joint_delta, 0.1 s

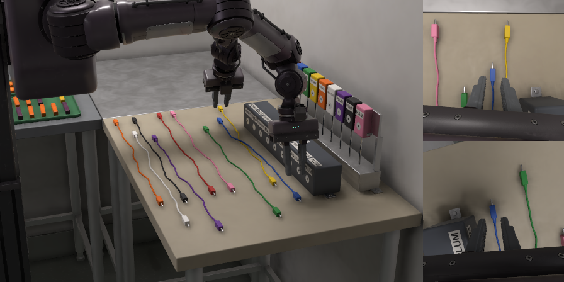R joints 97 12 -132 65 -69 14 62, 574 -211 70, -3 -28 -96, -99 16 -2, 23. L joints 100 19 -135 76 -69 1 50, 562 273 72, 8 42 -90, 99 -13 3, 23. Torso joints 802. Base. Camera -125 -1575 812, 31 86 -40, 94 -33 0

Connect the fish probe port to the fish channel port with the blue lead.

R486485494481493493466500 L476493511485485470460500 B500500500
